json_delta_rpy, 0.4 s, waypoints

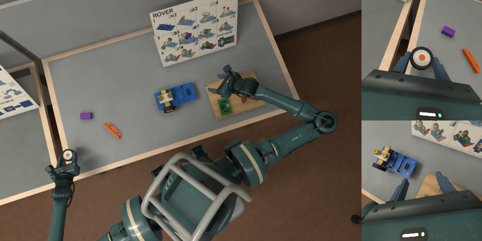R 398 -323 970, 55 26 -79, 43 -91 0, 71. L 447 446 879, 75 -14 -64, -19 -98 -1, 57. Base. Camera 167 -7 2008, 15 -9 -99, -49 -87 0

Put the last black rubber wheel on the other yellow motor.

{"right": {"position": {"x": 0.1, "y": 0.8, "z": -0.2}, "rotation": {"roll": -0.1, "pitch": 0.0, "yaw": 0.5}}, "left": {"position": {"x": 0.0, "y": 0.1, "z": 0.0}, "rotation": {"roll": 0.4, "pitch": -0.2, "yaw": -0.5}, "grip": 0.43}, "base": {"forward": 0.0, "left": 1.6, "turn_left": -1.2}}
